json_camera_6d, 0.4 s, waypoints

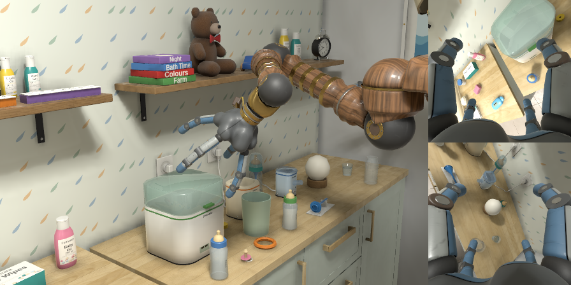R 621 -137 1992, -73 61 30, 16 -28 95, 186, tips 0 -103 179, 103 0 179, 0 103 179, -103 0 179. L -20 48 1294, -60 62 51, 55 -14 82, 195, tips 0 110 179, 110 0 179, 0 -110 179, -110 0 179. Base. Camera 1561, -2 -97 -24
{"right": {"position": [0.621, -0.137, 1.992], "rotation": [-0.665, -0.739, -0.108, 0.158, -0.280, 0.947], "gripper": 0.186, "thumb": [0.000, -0.103, 0.179], "index": [0.103, 0.000, 0.179], "middle": [0.000, 0.103, 0.179], "ring": [-0.103, 0.000, 0.179]}, "left": {"position": [-0.020, 0.048, 1.294], "rotation": [-0.581, -0.770, 0.263, 0.553, -0.137, 0.821], "gripper": 0.195, "thumb": [0.000, 0.110, 0.179], "index": [0.110, 0.000, 0.179], "middle": [0.000, -0.110, 0.179], "ring": [-0.110, 0.000, 0.179]}, "base": [0.000, 0.000, 0.000]}

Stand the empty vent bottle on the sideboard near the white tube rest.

{"right": {"position": [0.667, -0.080, 2.039], "rotation": [-0.572, -0.730, 0.375, 0.581, -0.037, 0.813], "gripper": 0.158, "thumb": [0.000, -0.091, 0.179], "index": [0.085, 0.000, 0.179], "middle": [0.000, 0.085, 0.179], "ring": [-0.085, 0.000, 0.179]}, "left": {"position": [-0.020, 0.048, 1.293], "rotation": [-0.581, -0.770, 0.262, 0.553, -0.138, 0.821], "gripper": 0.195, "thumb": [0.000, 0.110, 0.179], "index": [0.110, 0.000, 0.179], "middle": [0.000, -0.110, 0.179], "ring": [-0.110, 0.000, 0.179]}, "base": [0.000, 0.000, 0.000]}
